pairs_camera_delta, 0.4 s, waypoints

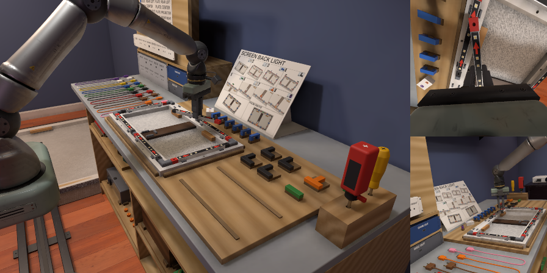R -29 -82 1088, 0 90 43, -55 36 -75, 15. Camera 502, 0 -90 -44

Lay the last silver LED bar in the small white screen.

position x=-43 y=-49 z=+126 rotation rx=+0.3 ry=+16.7 rz=+7.7 grip=-15
